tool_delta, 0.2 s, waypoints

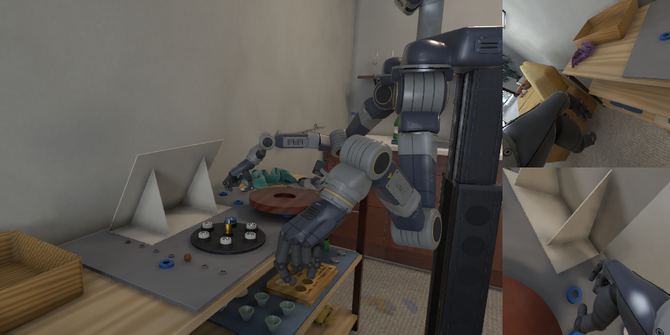R -47 398 1427, 2 100 0, -100 2 3, 30, tips 16 16 107, 16 78 108, 6 44 74, -10 40 66, -22 39 60. L 91 317 603, 1 100 1, 93 -1 38, 25, tips 14 -26 125, 23 -67 126, 7 -67 126, -9 -40 66, -21 -39 59. Base. Camera 455, 0 20 98, 100 -1 0

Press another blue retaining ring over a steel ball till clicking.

R500502523499500500501t500500500i500500500m500500499r500500499l500500500 L499501500500500500500t500500500r500500500l500500500 B500500500
